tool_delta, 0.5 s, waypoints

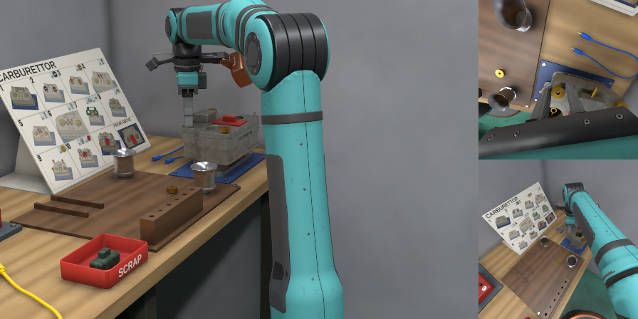R -123 417 1659, 0 100 0, -9 0 100, 30. Camera 539, 0 30 95, 100 0 0

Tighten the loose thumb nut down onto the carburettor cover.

R500499500500500363500
